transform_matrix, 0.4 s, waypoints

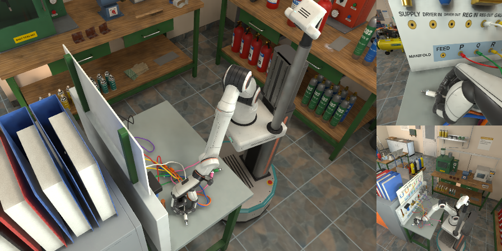R 587 389 2, 16 54 -83, 96 -28 0, 0, tips 24 55 154, 26 74 157, 10 62 91, -14 59 81, -31 59 73. Base. Camera 831 953 1409, -26 -58 -77, -92 39 1
matrix: 0.235 0.959 0.160 0.587 0.792 -0.284 0.540 0.389 0.563 -0.001 -0.826 0.002; gripper: 0.000; thumb: 0.024 0.055 0.154; index: 0.026 0.074 0.157; middle: 0.010 0.062 0.091; ring: -0.014 0.059 0.081; little: -0.031 0.059 0.073
base: 0.000 0.000 0.000

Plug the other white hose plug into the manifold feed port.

matrix: 0.240 0.956 0.166 0.587 0.791 -0.292 0.538 0.389 0.563 0.002 -0.826 0.028; thumb: 0.027 0.070 0.147; index: 0.030 0.060 0.148; middle: 0.010 0.064 0.089; ring: -0.014 0.061 0.080; little: -0.030 0.059 0.072
